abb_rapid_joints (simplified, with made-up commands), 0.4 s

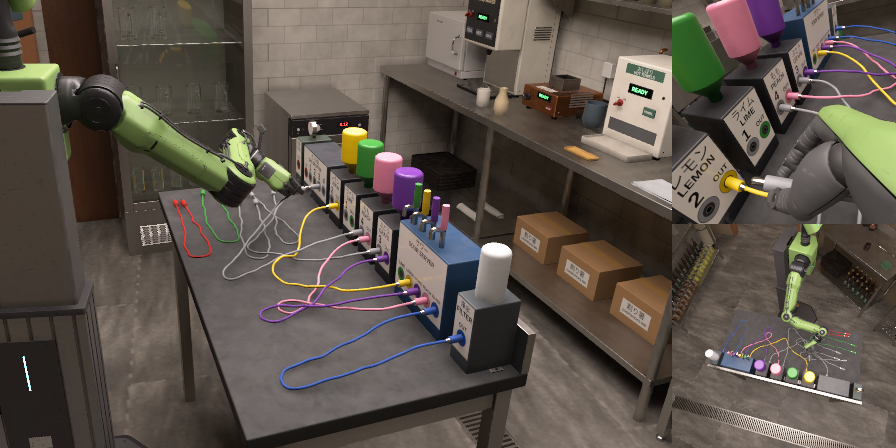R joints 3 52 92 -109 166, 371 -626 134, 37 -64 -67, -91 -40 -12, 4, tips 16 34 124, 15 60 125, 7 45 62, -10 43 55. Torso joints 778. Base. Camera -1358 -421 845, 89 -16 -42, -16 -99 4
MoveAbsJ [2.9,51.7,92.5,-109.2,166.1], v10, fine, tool0;
g_MoveTo 3.6;
Set_thumb [15.9,34.0,124.5];
Set_index [15.5,60.3,125.5];
Set_middle [6.9,44.8,62.1];
Set_ring [-10.0,43.3,55.5];
Set_torso [777.7];
Set_base [0.0,0.0,0.0];

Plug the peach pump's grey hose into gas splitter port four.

MoveAbsJ [2.8,51.9,92.6,-109.3,166.2], v200, fine, tool0;
g_MoveTo 0.0;
Set_thumb [17.1,42.6,122.1];
Set_index [16.6,51.8,123.0];
Set_middle [6.9,44.8,62.0];
Set_ring [-10.7,42.7,55.9];
Set_base [76.1,-0.5,-0.8];
